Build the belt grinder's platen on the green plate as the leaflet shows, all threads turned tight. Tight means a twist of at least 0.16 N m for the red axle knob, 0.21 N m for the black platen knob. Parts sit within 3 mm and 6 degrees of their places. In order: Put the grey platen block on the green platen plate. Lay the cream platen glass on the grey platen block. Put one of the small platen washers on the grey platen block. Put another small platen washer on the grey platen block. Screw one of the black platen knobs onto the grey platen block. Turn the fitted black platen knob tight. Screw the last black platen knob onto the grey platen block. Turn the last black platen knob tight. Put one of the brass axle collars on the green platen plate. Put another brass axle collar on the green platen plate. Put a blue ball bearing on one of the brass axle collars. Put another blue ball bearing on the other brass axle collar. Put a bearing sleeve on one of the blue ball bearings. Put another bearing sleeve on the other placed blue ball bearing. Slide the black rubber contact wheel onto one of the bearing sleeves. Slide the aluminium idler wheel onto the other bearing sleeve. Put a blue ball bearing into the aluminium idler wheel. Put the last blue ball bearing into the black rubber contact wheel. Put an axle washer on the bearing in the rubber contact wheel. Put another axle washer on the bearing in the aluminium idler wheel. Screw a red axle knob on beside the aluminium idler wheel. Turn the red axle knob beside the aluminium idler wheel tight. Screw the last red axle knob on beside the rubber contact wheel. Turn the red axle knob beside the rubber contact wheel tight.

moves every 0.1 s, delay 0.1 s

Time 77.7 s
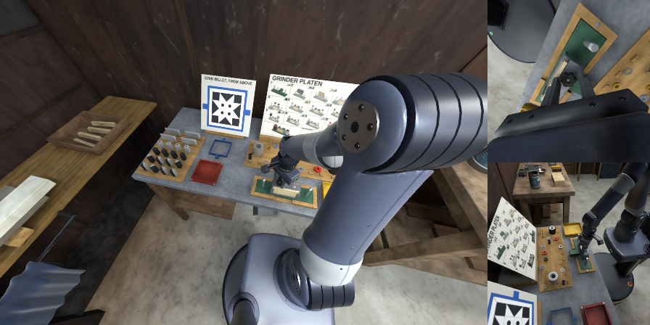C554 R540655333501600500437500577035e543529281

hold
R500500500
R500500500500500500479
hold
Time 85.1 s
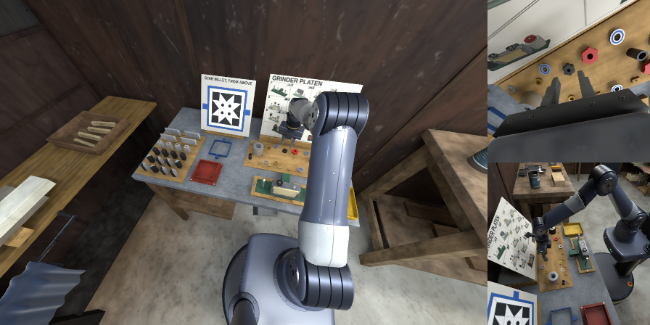C554 R558662391500600500591500458036e551558320

R500524500
R501520499
R501511499
R500505499
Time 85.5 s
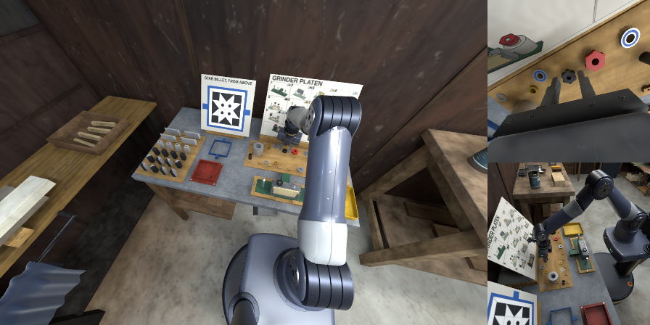C554 R559671391500600500591500459036e552562323

R500502499500500500484
hold
hold
hold
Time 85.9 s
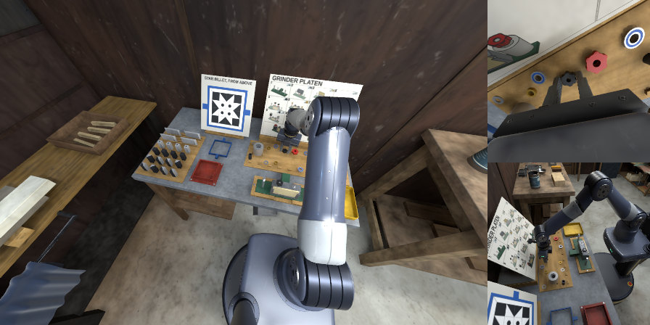C554 R558672391500600500591500459027e552562324

R500498499
R500491498500499500492
R500483495500496500500
R500481485500486500500
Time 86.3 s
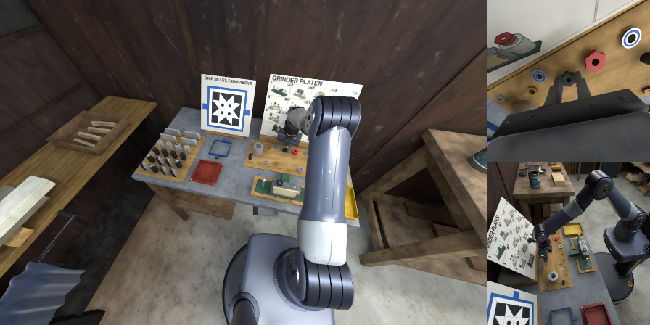C554 R558669390500600500592500461026e552560322

R500481475500475500500
R500482467500467500500
R499484463500462500500
R499485462499461500500
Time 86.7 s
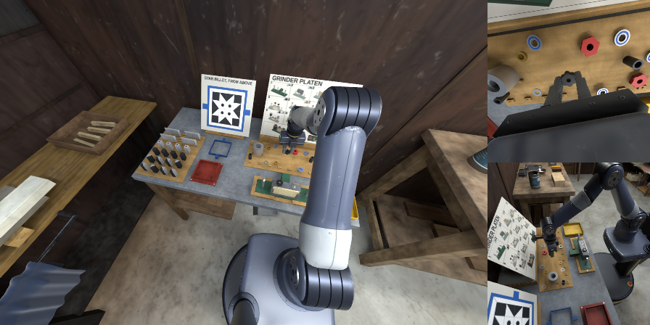C554 R558662379500600501600500501026e551551315

R499484461499461500500
R499484460500460500500
R499484461500460500500
R499484461499460500500
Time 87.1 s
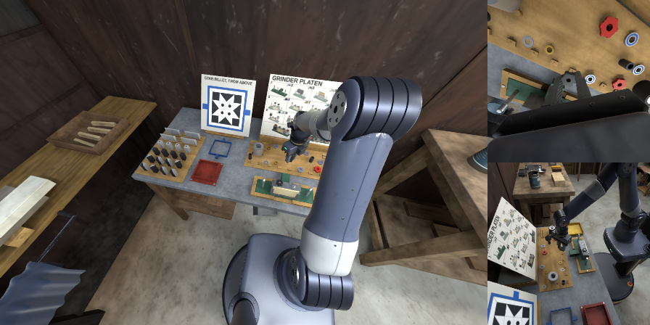C554 R557654361500600501577499563026e550538299

R499484461499459500500
R499485462500460500500
R499484461500460500500
R499485462499461500500
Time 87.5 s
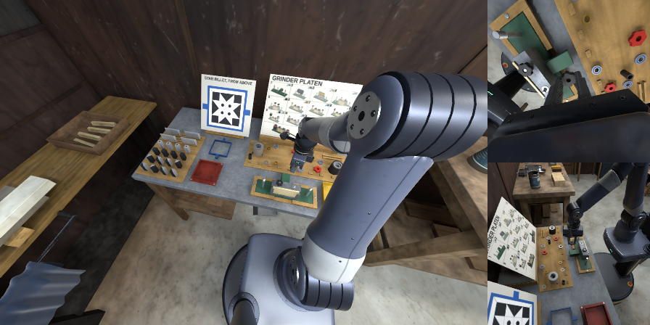C554 R557648346500600501534499594026e549532287

R499485463499461500500
R499487469500467500500
R499491477500476500500
R500495486499486500500
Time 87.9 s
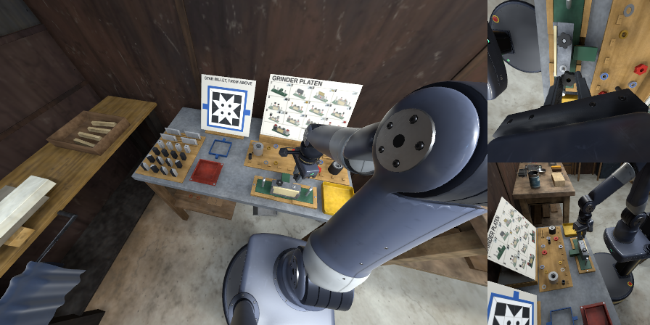C554 R556642330500600501478499598026e548526269

R501498494499494500500
R501499498
hold
hold
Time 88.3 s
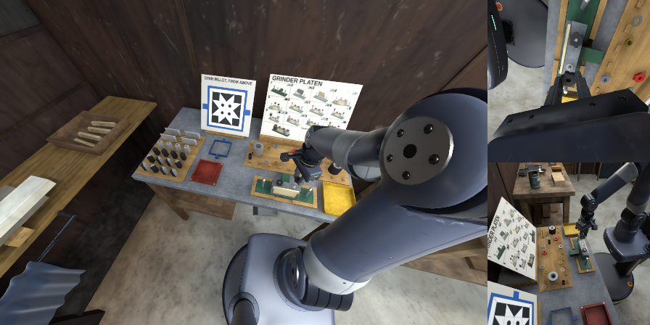C554 R556642329500600500473500596026e548525268

hold
hold
hold
R500500500
hold
R500500501
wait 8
R501507499
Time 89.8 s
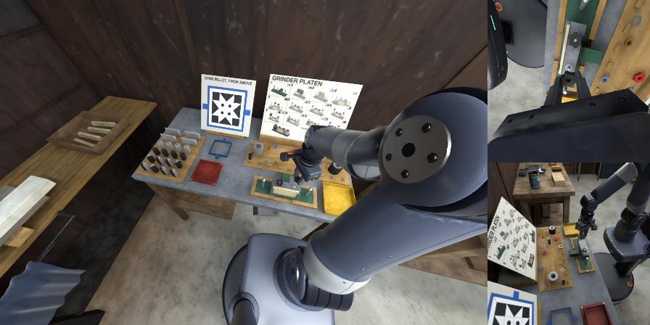C554 R556642329500600500473500596026e548525268

R502514499501500500500
R501520500
R501522500
R500518500
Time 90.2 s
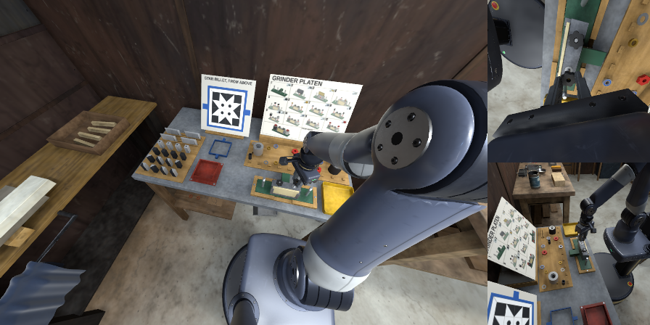C554 R556649329500600500473500596026e548526272

R500511499
hold
hold
hold
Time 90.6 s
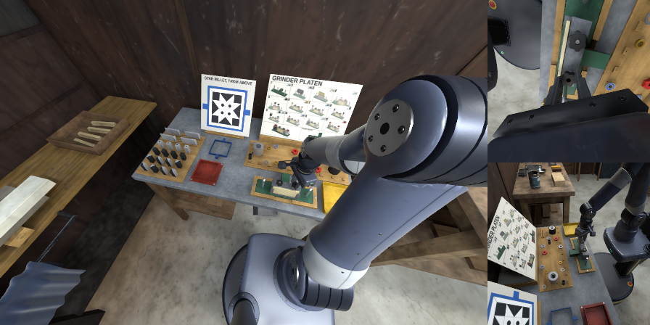C554 R556653329500600501473499596026e549528277

R501502500
R501504500500504500500
R500503500500522500500
R500501500500540500500
R500501500500549500500
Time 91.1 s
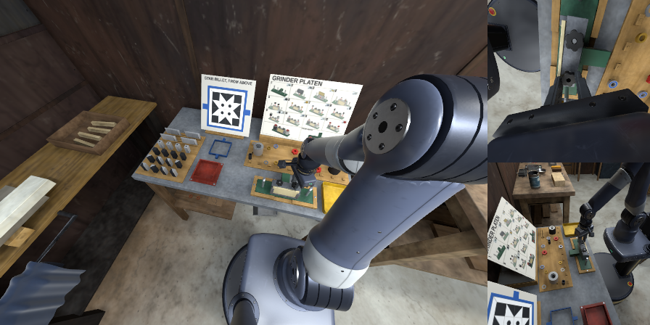C554 R556654329500600501487499599026e549528278

R500501500500552500500
R500501500500551500500
R500501500500551500500
R500501500500552500500
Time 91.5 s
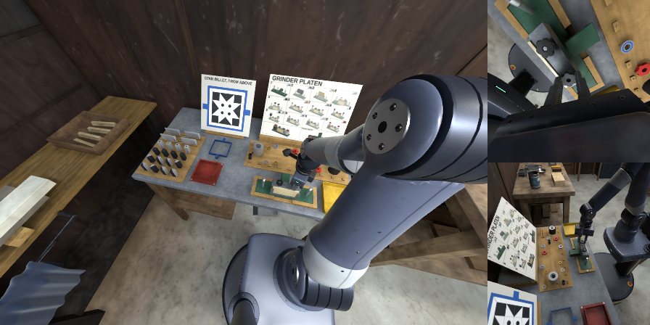C554 R556654329501600501559499581026e549528278

R500501500500552501500
R501501501500550501500
R501501501500551500500
R501501501500552500500
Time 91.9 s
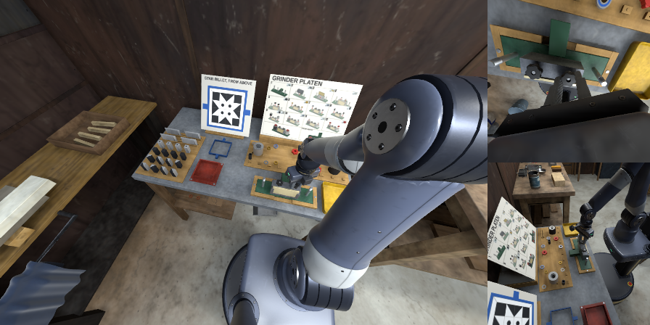C554 R556654329501600500599499517026e549528278

R501501501500552500500
R501501501500552500500
R501501501501551500500
R502501501501551500500
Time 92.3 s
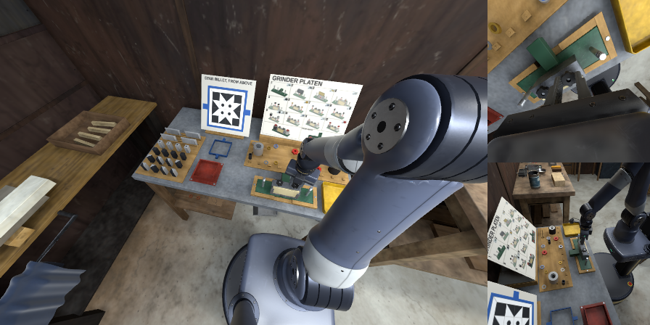C554 R556654329501600500581499442026e549528278

R502501500500551500500
R502501500500552500500
R502501500501551500500
R502501500501552500500
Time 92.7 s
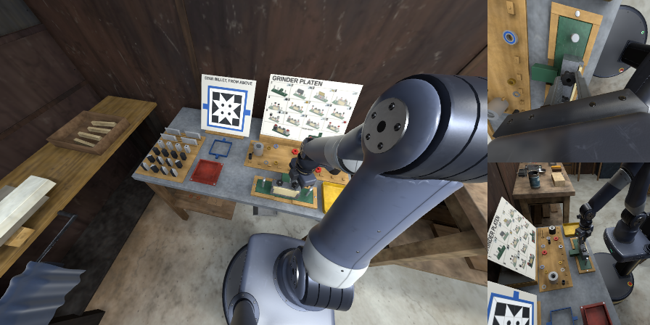C554 R556654329500600500508500400026e549528278

R502501500500552500500
R502501500500551500500
R502501499501552500500
R502501499500552499500
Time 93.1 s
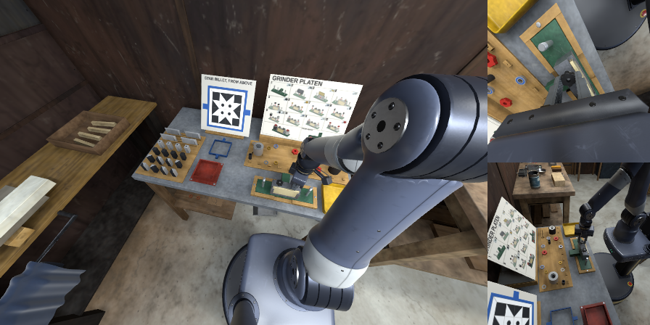C554 R556654329500600500435500424026e549528278

R502501499500549499500
R502501499500541500500
R502501499500529500500
R501501499500515499500
